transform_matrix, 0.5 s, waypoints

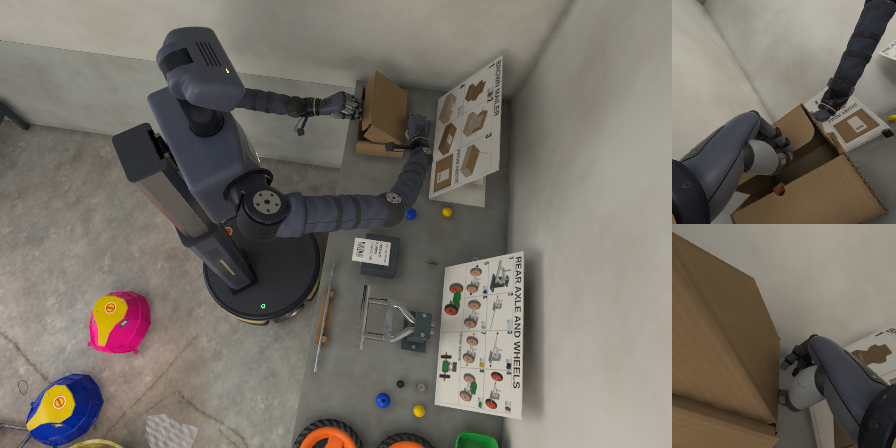R 672 1 75, 16 50 -85, 56 66 49, 17, tips 14 24 124, 15 69 125, 6 44 75, -10 41 66, -22 40 59. L 522 92 122, 72 -50 -48, -40 27 -88, 0, tips 14 -43 124, 22 -52 126, 4 -51 125, -13 -49 122, -27 -52 109. Base. Camera 40 -637 1386, 17 31 -94, 88 -48 0
right matrix: -0.810 0.563 0.164 0.672 0.561 0.663 0.497 0.001 0.171 0.494 -0.852 0.075; gripper: 0.017; thumb: 0.014 0.024 0.124; index: 0.015 0.069 0.125; middle: 0.006 0.044 0.075; ring: -0.010 0.041 0.066; little: -0.022 0.040 0.059
left matrix: -0.569 -0.398 0.719 0.522 -0.822 0.273 -0.500 0.092 0.003 -0.876 -0.483 0.122; gripper: 0.000; thumb: 0.014 -0.043 0.124; index: 0.022 -0.052 0.126; middle: 0.004 -0.051 0.125; ring: -0.013 -0.049 0.122; little: -0.027 -0.052 0.109
base: 0.000 0.000 0.000

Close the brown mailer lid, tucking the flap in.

right matrix: -0.810 0.564 0.163 0.671 0.561 0.661 0.498 0.001 0.173 0.495 -0.852 0.075; thumb: 0.018 0.024 0.124; middle: 0.006 0.043 0.074; little: -0.021 0.040 0.059
left matrix: -0.569 -0.401 0.718 0.534 -0.822 0.274 -0.498 0.082 0.003 -0.874 -0.486 0.115; thumb: 0.015 -0.046 0.123; index: 0.021 -0.050 0.125; middle: 0.004 -0.050 0.124; ring: -0.013 -0.051 0.122; little: -0.028 -0.053 0.109
